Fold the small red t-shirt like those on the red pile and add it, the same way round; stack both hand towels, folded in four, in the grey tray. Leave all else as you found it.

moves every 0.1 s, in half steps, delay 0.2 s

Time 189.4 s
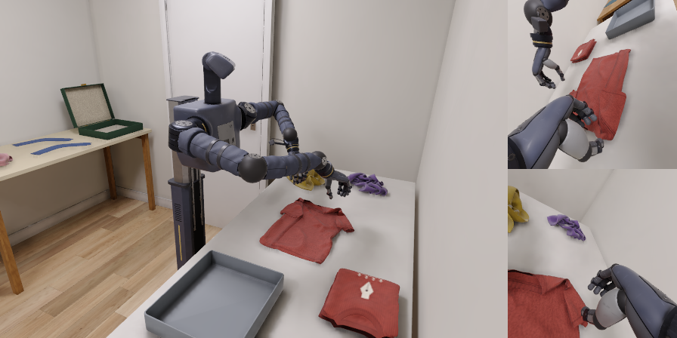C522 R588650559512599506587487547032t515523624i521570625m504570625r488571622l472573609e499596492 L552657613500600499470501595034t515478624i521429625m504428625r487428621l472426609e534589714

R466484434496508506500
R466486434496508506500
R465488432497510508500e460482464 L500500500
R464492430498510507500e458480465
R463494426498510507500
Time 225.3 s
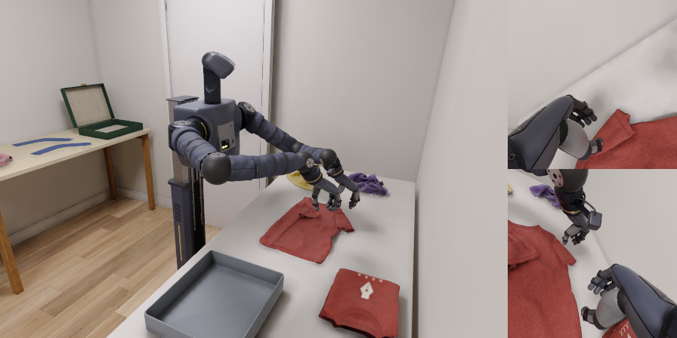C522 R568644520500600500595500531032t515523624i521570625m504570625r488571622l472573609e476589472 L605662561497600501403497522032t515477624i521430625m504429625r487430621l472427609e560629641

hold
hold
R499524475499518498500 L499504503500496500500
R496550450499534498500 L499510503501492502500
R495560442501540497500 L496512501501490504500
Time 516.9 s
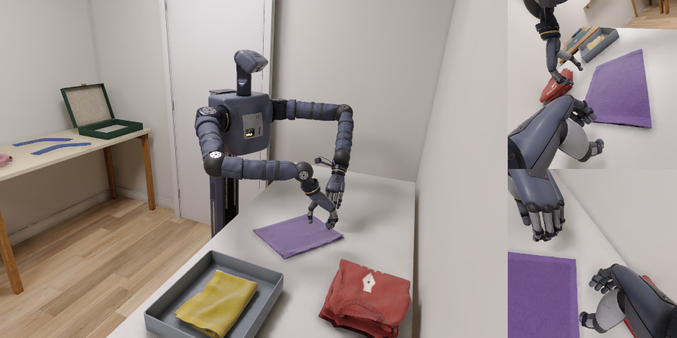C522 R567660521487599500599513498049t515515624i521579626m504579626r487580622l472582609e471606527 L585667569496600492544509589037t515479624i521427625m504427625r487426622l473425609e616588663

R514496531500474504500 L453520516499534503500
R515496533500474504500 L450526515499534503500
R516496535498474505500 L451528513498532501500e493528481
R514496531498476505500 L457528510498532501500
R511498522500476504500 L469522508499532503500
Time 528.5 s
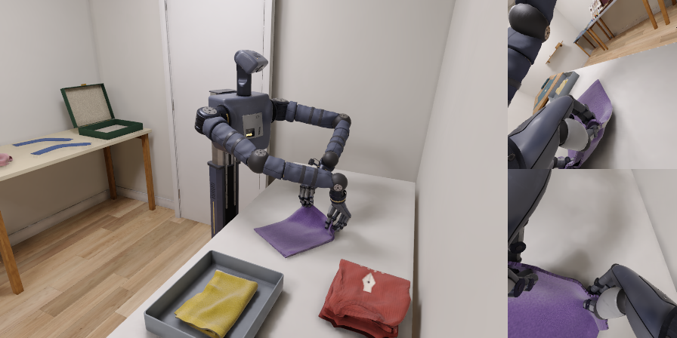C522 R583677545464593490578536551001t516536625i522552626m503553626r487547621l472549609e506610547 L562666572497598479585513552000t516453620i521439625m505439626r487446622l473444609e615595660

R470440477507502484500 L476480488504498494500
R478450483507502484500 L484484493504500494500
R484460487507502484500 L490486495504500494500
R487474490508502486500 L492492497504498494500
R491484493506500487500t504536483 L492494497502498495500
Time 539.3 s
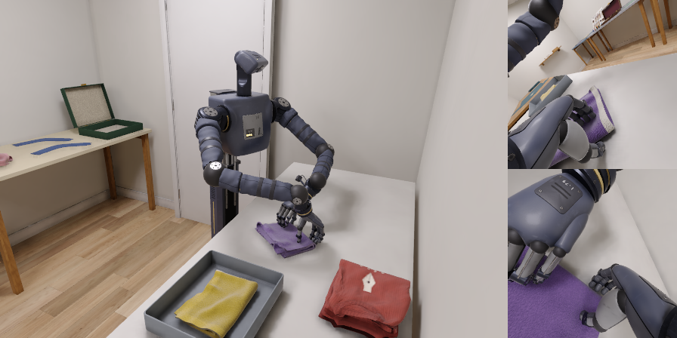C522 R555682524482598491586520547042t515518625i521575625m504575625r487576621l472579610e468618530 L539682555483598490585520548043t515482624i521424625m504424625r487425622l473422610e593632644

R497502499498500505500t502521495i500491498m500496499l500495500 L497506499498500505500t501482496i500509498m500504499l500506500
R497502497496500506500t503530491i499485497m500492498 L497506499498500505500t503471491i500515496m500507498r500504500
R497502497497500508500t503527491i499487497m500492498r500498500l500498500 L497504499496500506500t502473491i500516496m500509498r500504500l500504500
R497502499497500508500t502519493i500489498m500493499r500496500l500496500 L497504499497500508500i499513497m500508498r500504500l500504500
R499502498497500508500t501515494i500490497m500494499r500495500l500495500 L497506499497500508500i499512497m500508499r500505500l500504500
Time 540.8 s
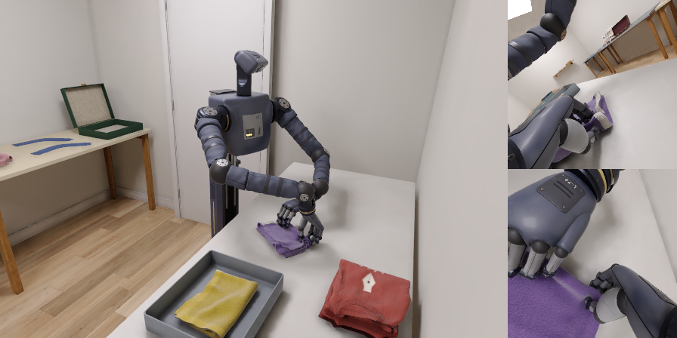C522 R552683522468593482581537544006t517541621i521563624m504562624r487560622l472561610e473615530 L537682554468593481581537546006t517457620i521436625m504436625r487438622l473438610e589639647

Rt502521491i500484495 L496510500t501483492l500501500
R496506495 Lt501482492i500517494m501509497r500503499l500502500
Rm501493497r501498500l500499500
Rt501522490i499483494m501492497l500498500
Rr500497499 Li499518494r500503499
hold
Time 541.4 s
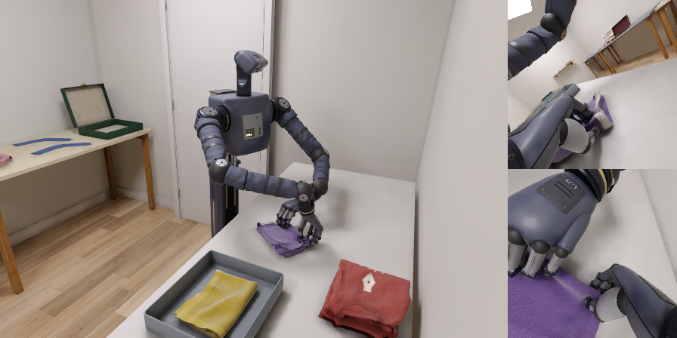C522 R552683522468593482581537544006t517541622i520563625m504561625r488559622l472559610e473615530 L536682553468593481581538546005t517457620i521436626m504437625r487440622l472440610e589639647

R496504495 L496508501
R496492495502502499500 L494494500t501481492
R493476494503502497500m500492497e487482490 L490478497503500497500
R491462493t502522489e482478488 L487464494504500494500m500509496r501503499l500501499
R489454494502502495500e478480487 L484454493t501481491i500519493r501504499
R486450491504502494500 L482450492502500495500l500501500
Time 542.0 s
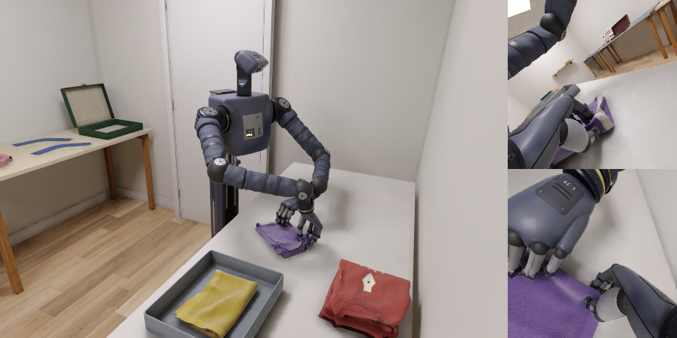C522 R551677521469594483582535544005t517541622i520562625m504561625r487557622l472558610e471612529 L534677552470594483582534546005t517457621i521436626m504437625r487440622l473441609e590636645

R482446486503502492500 L479446489503500492500e513462472
R475444484503500492500i500482494 L473444487505500492500m500510496l500501500
R469442482505500492500 L471444486505500492500
R475440484505502490500t502523489l500499500 L476444488505500492500t501480490
R482442488503502490500m500492497r500498500 L484442491503500492500
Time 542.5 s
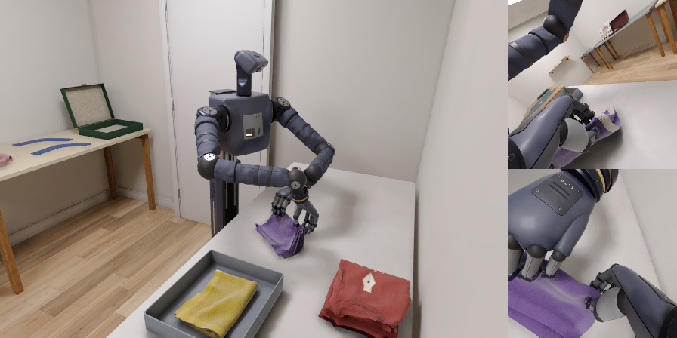C522 R545665518475596487585529545005t517541622i521562625m504561625r487557622l472558610e461607525 L529664549476596486584528548005t518457621i522437626m504438625r488441622l473442609e592627638

R493442494502504495500m500491497 L492442497502504495500
R500440500503506497500 L503444501501506497500
R505440502503506497500 L511444506502506499500
R507442502501506497500i499482493l500499500 L514444509501506497500
R508450503501506497500 L516450509501506497500e516466496
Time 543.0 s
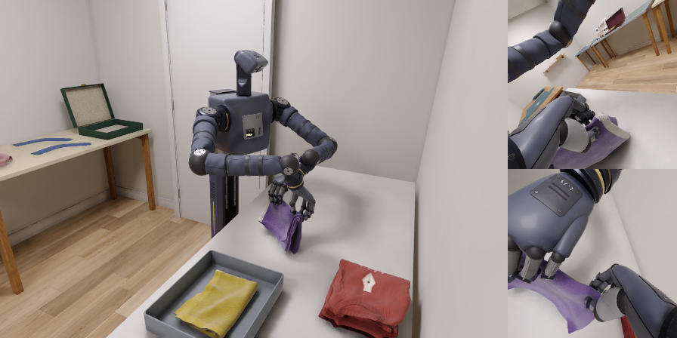C522 R544649517479597490588523542005t517541622i521562626m503560625r487556622l472557610e457603524 L528649549480597490586523545005t518457621i522437626m503438625r488442622l473442609e594618632

R510456505501506497500 L519460510501506497500
R514466508501508497500e507482497 L522468513502508499500
R517472511499510498500e512482498 L525472516500508500500
R520476514500510500500e514484499 L530476521500508500500
R526476518500510500500e522488500 L533478524500510500500
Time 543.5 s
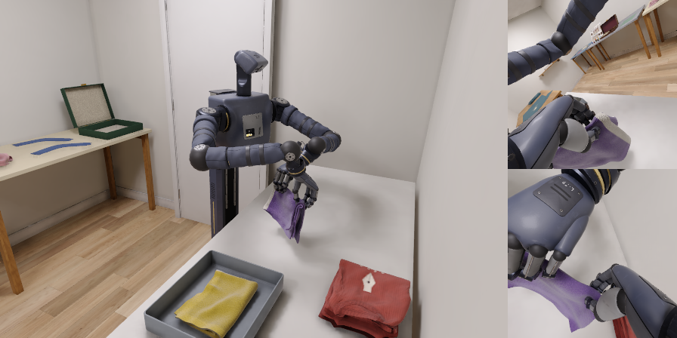C522 R547639519481598492591521537005t517541622i520562626m503560625r487556622l472556610e458598523 L533639552481598492589521540005t518457621i522437626m503438625r488442622l473442609e598612633

R532478522500510500500 L539478528500510500500
R536480527500508500500 L544480530500508500500
R539482530500508500500 L550482534500508500500
R543484533499510498500 L553484537500510500500
R549486537499510498500 L558484540502510499500
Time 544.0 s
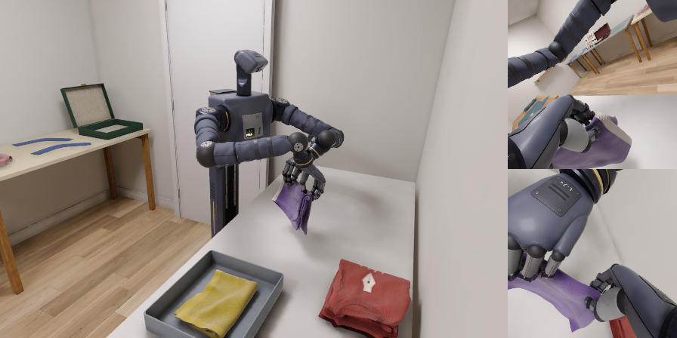C522 R555633526480598494593521529005t517541622i520562626m503560625r487556622l472556610e466595524 L544633559481598493592521532005t518457621i522437626m503438625r488442622l473442609e603610639

R552486540498510501500 L562486543502510499500
R557488542498510501500 L566490547500510500500l500501500
R560492545500510500500 L569492550500508500500e525490548
R562496549500510500500e557488519 L574494553500508500500e523488549
R559496546499508498500 L571496550500508500500e519492544
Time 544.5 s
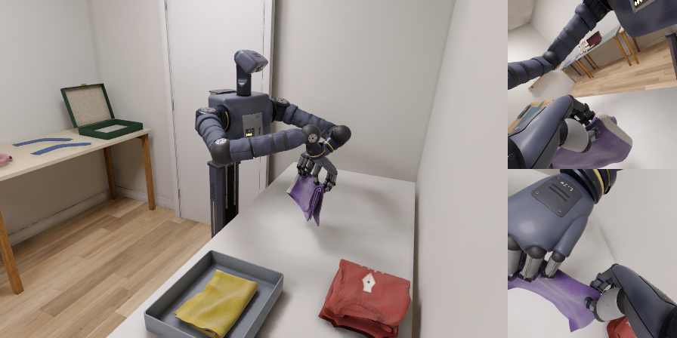C522 R569630537479598496595521521005t516541622i520562625m503560625r487556622l472556610e479594527 L561630571480598495595521524005t519457621i522437626m503439625r488442622l473442609e609608650

R537498529499506498500 L545498532500506500500
R512500508
R499500496
L495500498502500499500
hold
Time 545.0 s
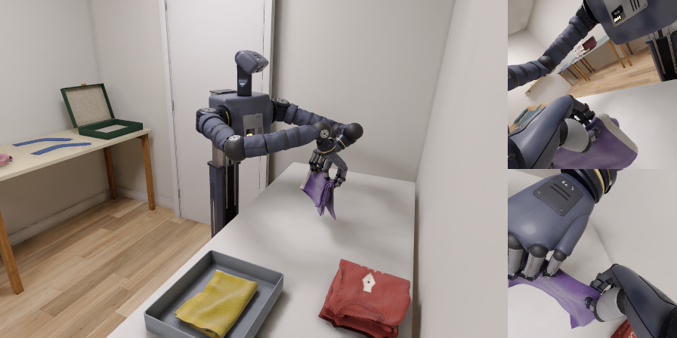C522 R578630544480598497596521517005t516541622i520562625m503560625r487556622l472556610e487592530 L572629578480598495596521520005t519457621i522437626m503439625r488442622l473443609e611607657

hold
hold
hold
hold
hold
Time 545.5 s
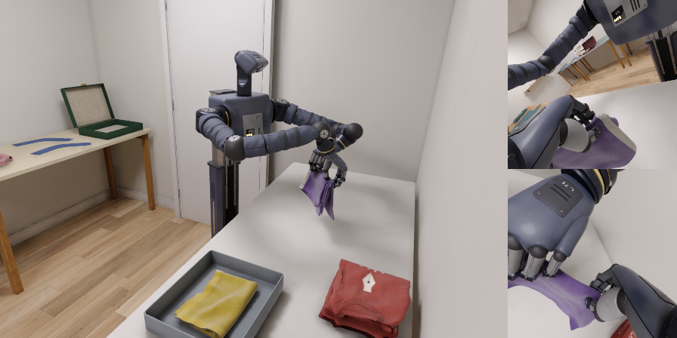C522 R578630544480598497596521517005t516541622i520562625m503560625r487556622l472556610e487592530 L572629578480598496596521520005t519457621i522437626m503439625r488442622l473443609e611607657

hold
hold
hold
hold
hold
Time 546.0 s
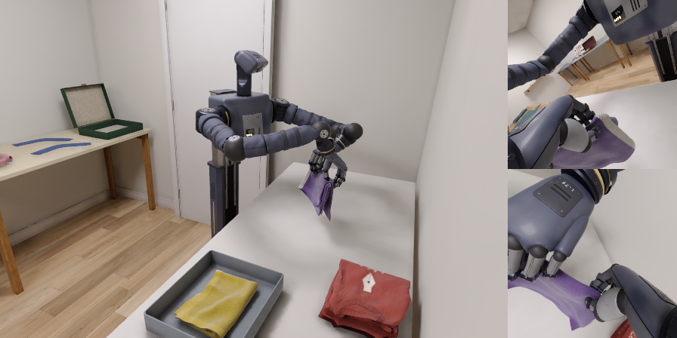C522 R578630544480598497596520517005t516541622i520562625m503560625r487556622l472556610e487592530 L572629578480598496596521520005t519457621i522437626m503439625r488442622l473443609e611607657

hold
hold
hold
hold
hold
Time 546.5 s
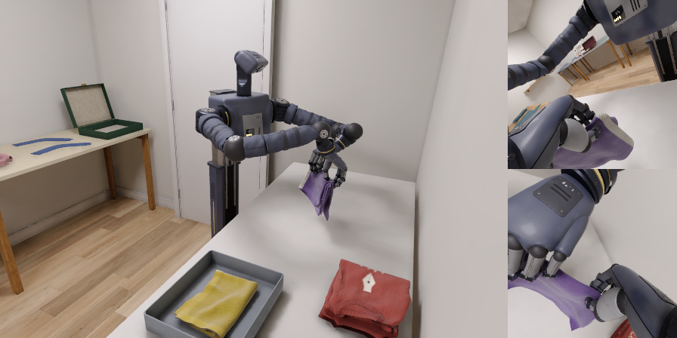C522 R578630544480598497596520517005t516541622i520562625m503560625r487556622l472556610e487592530 L571629578480598496596521520005t519457621i522437626m503439625r488442622l473443609e611607657

hold
hold
hold
hold
hold
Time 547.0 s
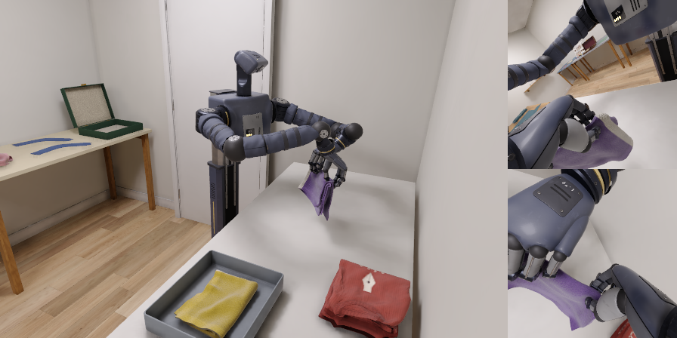C522 R578630544480598497596520517005t516541622i520562625m503560625r487556622l472556610e487592530 L571629578480598496596521520005t519457621i522437626m503439625r488442622l473443609e611607657

hold
hold
hold
hold
hold
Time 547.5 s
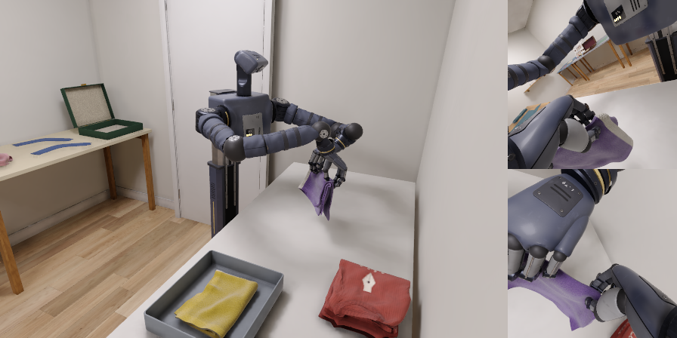C522 R578630544480598497596520517005t516541622i520562625m503560625r487556622l472556610e487592530 L571629578480598496596521520005t519457621i522437626m503439625r488442622l473443609e611607657

hold
hold
hold
hold
hold
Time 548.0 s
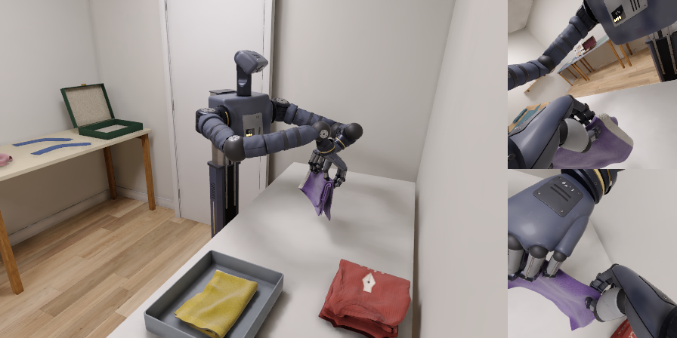C522 R578630544480598497596520517005t516541622i520562625m503560625r487556622l472556610e487592530 L571629578480598496596521520005t519457621i522437626m503439625r488442622l473443609e611607657

hold
hold
hold
hold
hold
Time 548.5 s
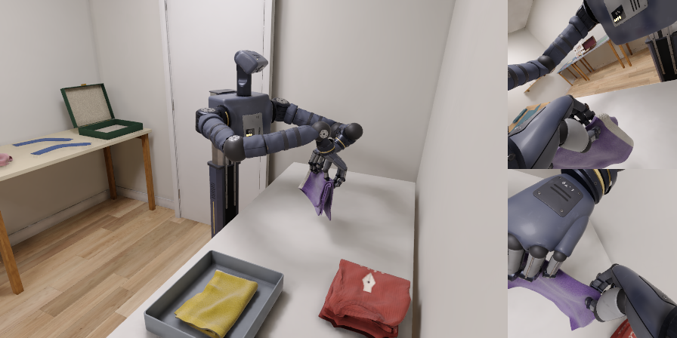C522 R578630544480598497596520517005t516541622i520562625m503560625r487556622l472556610e487592530 L571629578480598496596521520005t519457621i522437626m503439625r488442622l473443609e611607657

hold
hold
hold
hold
B500500496
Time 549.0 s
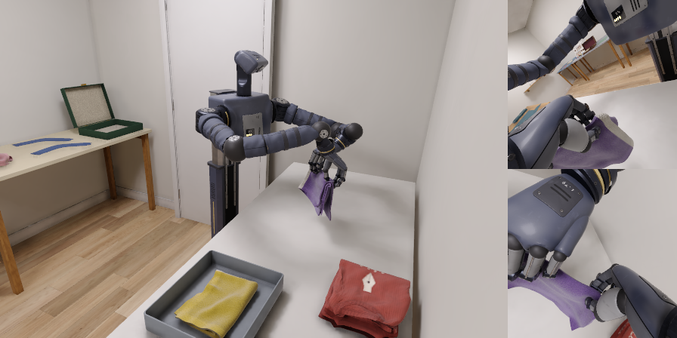C522 R578630544480598497596520517005t516541622i520562625m503560625r487556622l472556610e487592530 L571629578480598496596521520005t519457621i522437626m503439625r488442622l473443609e611607657

B500500488
B500500478
R496500495 B500500470
L495500498 B500500462
R496500495 B500500455
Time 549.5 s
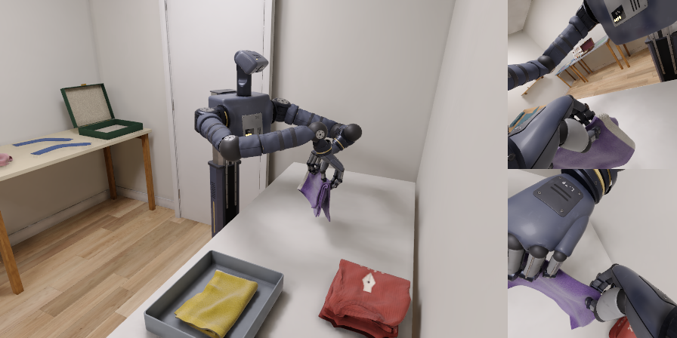C522 R571630538480598498597521511005t516541622i520562625m503560625r487556622l472556610e480592530 L567629573480598497597521515004t519457621i522437626m503439625r488442622l473443609e611607649

Rt503524488 B500500447
B500500441
R494500496 L496500500 B500500435
B500500430
L496498500 B500500426
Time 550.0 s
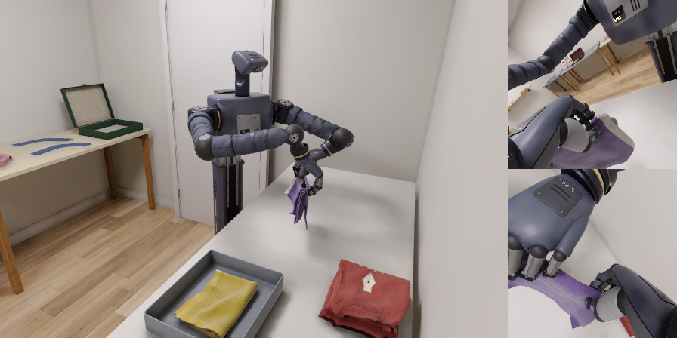C522 R546630523480598502598521492005t515541622i520562625m503560625r487556622l472556610e455592533 L549630557479598501598521495004t519457621i522437626m503439625r488442622l473443609e607607623

Rm501491496 B500500422
B500500419
L496500501 B500500417
B500500417
B500500417
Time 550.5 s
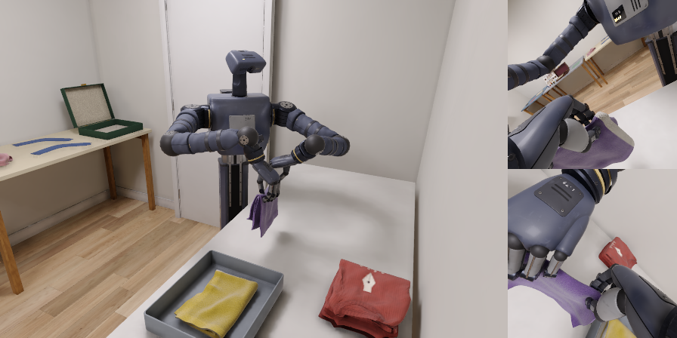C522 R504630510481598508591521464005t515541622i520561625m504560625r487556622l472556610e420592546 L517629542481598507592521467004t519457621i522437626m503439625r488442622l473443609e593607588

B500500418
B500500419
Rr501498500 Lt499479490 B500500422
B500500426
B500500430
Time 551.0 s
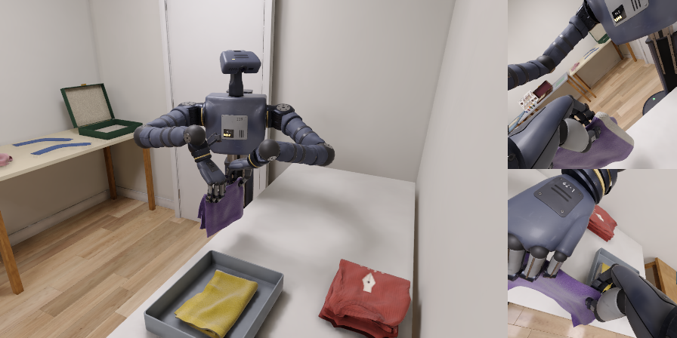C522 R460630510484598513576520438005t515541622i520561625m504560625r487556622l472556610e390592569 L482629537484598512578521441004t519457621i522437626m503439625r488442622l473443609e567607558

Li498519493r500503500 B500500436
B500500442
Li499519493 B500500449
L503500501m501508497 B500500455
Lr500502499 B500500463
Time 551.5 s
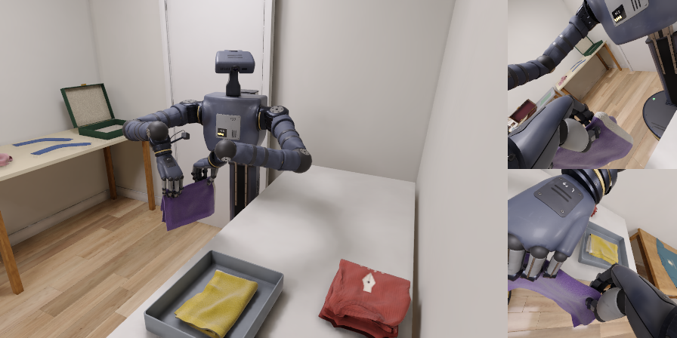C522 R427630519488598516559520422005t514541622i520561625m504560625r488556622l472556610e373592593 L454629540487598516562520424004t519457621i520437626m503439625r487443623l473443609e543607541

R500500500 B500500471
B500500480
R499500498 L503500501 B500500489
R499500498 B502500497
L503500501 B508500501
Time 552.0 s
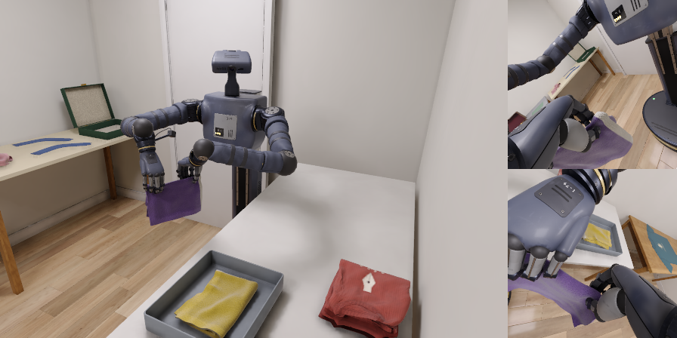C522 R414630525489598517552520417005t514541622i520561625m504560625r488556622l472556610e368592604 L443629543489598517555520419004t519457621i520437626m504440625r487443623l473443609e531607535

B519500502
B531500503
R493506492 B541500504
B550500505
B557500506
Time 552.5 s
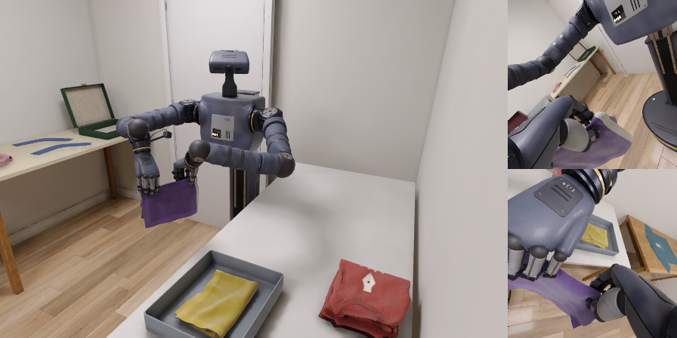C522 R410629514489598517552520417005t514541622i520561625m504560625r488556622l472556610e363592592 L439629532488598517555520419004t519457621i520437626m504440625r487443623l473443609e527607525

B561500507
B563501507
B564501507
B563500505
B559500503
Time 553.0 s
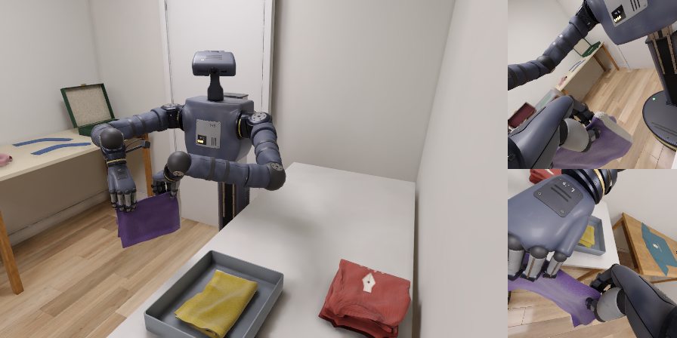C522 R399629482489598517554520419005t514541622i520561625m504560625r488556622l472556610e350592559 L428629501488598517557521421004t519457621i520437626m504440625r487443623l473443609e516607496

B552500505
B544500505
B535500503
B525500503
B514500502
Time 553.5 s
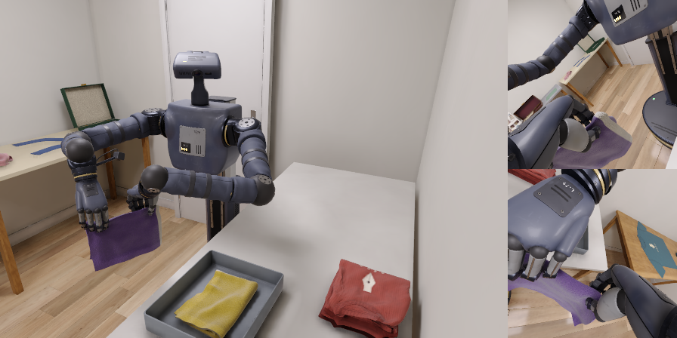C522 R390630457489598517555521419005t514541622i520561625m504560625r488556622l472556610e340592534 L419630476488598517558521421004t519457621i520437626m504440625r487443623l473443609e507607473

R498498505 B505500504
B502500513
B504500528
R501500497 L504500500 B507500543
R502504493 B509501555
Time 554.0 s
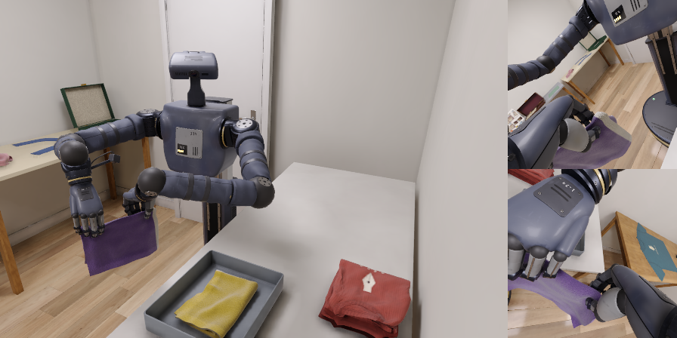C522 R394629451488598516559520422005t514541622i520561625m504560625r488556622l472556610e341592525 L422629472487598516561520424004t519457621i520437626m504440625r487443623l473443609e510607471

Li500520493 B511501565
R500500500501498502500 B513501570
Lm501509496 B513501572
L501500502t500478490r500503499 B512501572
Ll500501500 B512501569
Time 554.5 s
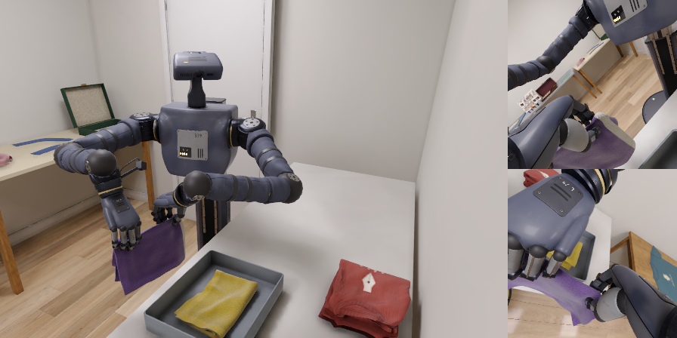C522 R427629435484598513576521438005t515541622i520561625m504560625r488555622l472556610e358592495 L449629462484598512578521441004t519458622i521437626m504439625r487442623l473443609e535607483

B511501562
Lt500478489 B509501552
B506501539
L495498504r501503499 B504500524
L493498503 B502500510
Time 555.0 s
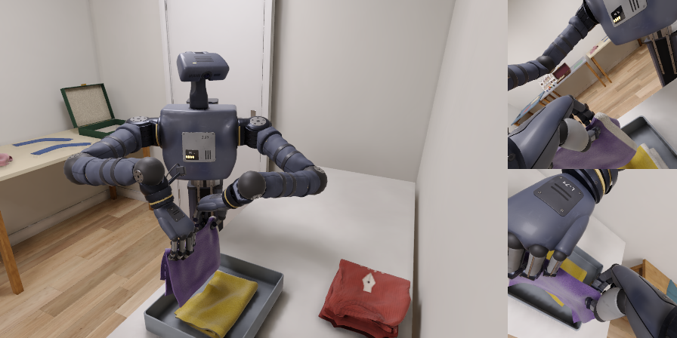C522 R459630428481598510587521456005t516541622i520561625m504560625r488555622l472556610e378592472 L475630460481598509589521459004t518457622i521437626m504439626r487443623l473444609e553607499

R491500499499502498500
hold
R496500500500500500500
hold
hold
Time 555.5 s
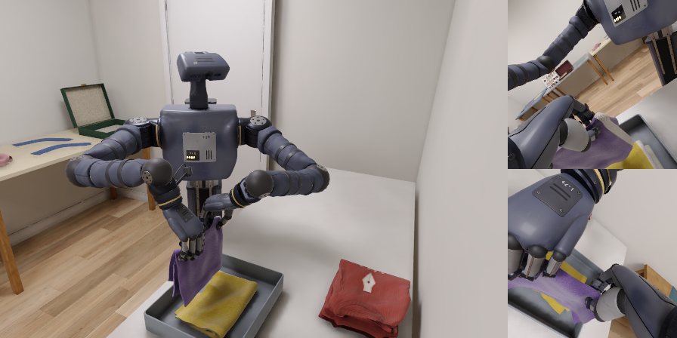C522 R460630428482598509588521457005t516541622i520561625m504560625r488555622l472556610e379592470 L476629460481598508589520460004t518457622i521437626m504439626r487443623l473444609e554607500

hold
hold
R498500501
hold
R500500500
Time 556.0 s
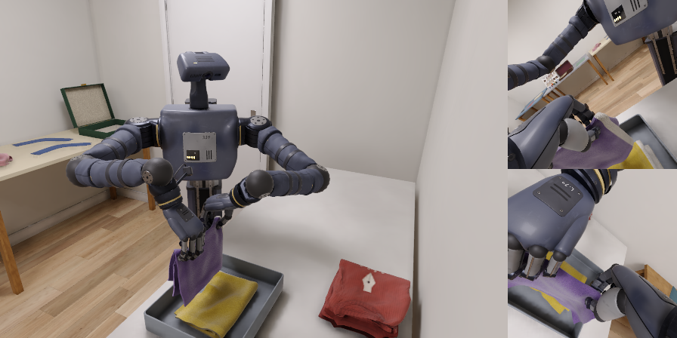C522 R460630428481598509588521457005t516541622i520561625m504560625r488555622l472556610e379592470 L476629460481598508589520460004t518457622i521437626m504439626r487443623l473444609e554607500

hold
hold
hold
hold
hold
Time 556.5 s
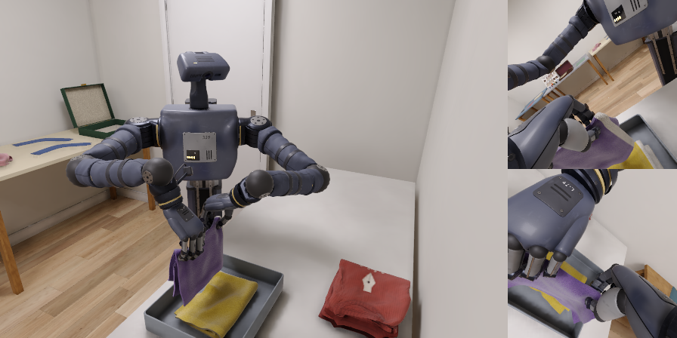C522 R461630428481598509588521457005t516541622i520561625m504560625r488555622l472556610e380592470 L476629460481598508589520460004t518457622i521437626m504439626r487443623l473444609e554607500

hold
L500500500
hold
hold
hold
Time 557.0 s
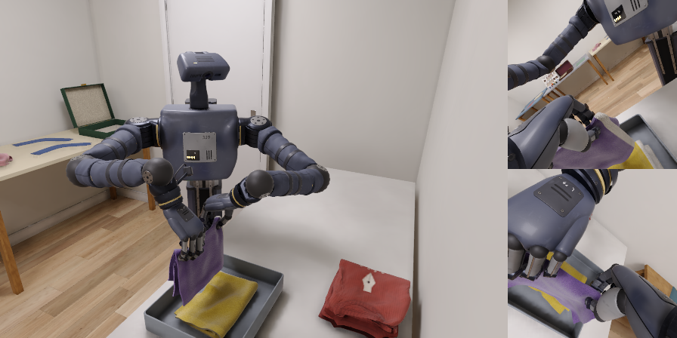C522 R460630428481598509588521457005t516541622i520561625m504560625r488555622l472556610e379592470 L476630460481598508589520460004t518457622i521437626m504439626r487443623l473444609e554607500

hold
hold
hold
hold
hold
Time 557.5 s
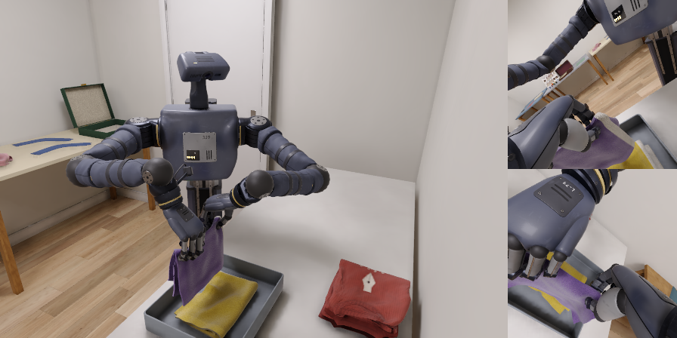C522 R460630428481598509588521457005t516541622i520561625m504560625r488555622l472556610e379592470 L476630460481598508589520460004t518457622i521437626m504439626r487443623l473444609e554607500

hold
hold
hold
hold
hold
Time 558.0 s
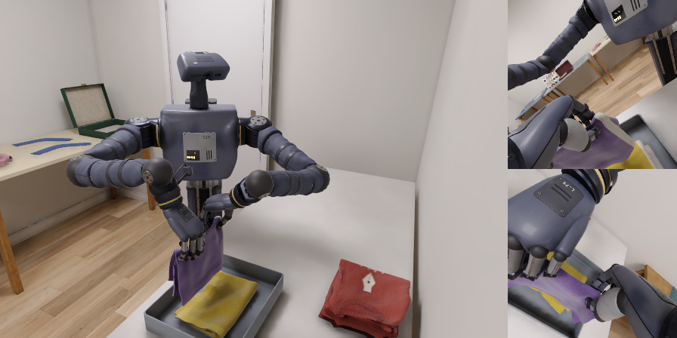C522 R460630428481598509588521457005t516541622i520561625m504560625r488555622l472556610e379592470 L476630460481598508589520460004t518457622i521437626m504439626r487443623l473444609e554607500

R498514507 L499514509
R498528511501500502500 L498530516501500502500
R496536512501498504500 L496536517501498504500
R495534508 L496532512
R493530505501500502500 L497530508501498502500
